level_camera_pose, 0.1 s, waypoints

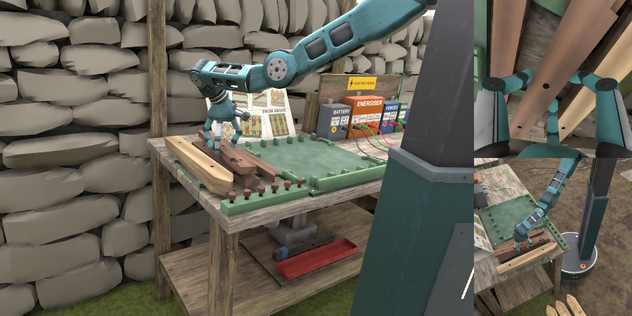R -36 328 979, -2 100 -1, -91 -3 -41, 61, tips 0 -43 153, 32 18 151, -32 18 152. Base. Camera 388, 2 35 94, 100 -6 0
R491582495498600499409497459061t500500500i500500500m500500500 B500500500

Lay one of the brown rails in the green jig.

R492575507485599503401485504047t500513498i496493499m505493498
